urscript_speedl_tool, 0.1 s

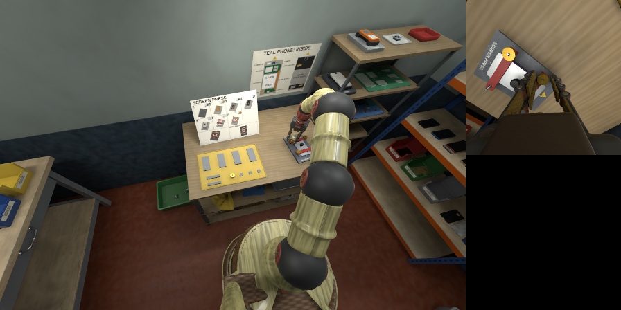R 387 902 690, 0 100 -1, -87 0 50, 34. Base. Camera 966, 0 85 53, 100 0 0

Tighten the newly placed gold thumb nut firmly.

speedl(in_tool([0.000, 0.000, 0.000, -0.02, -0.03, -0.02]), a=5)
rq_move(222)
set_base([0.000, 0.000, 0.00])
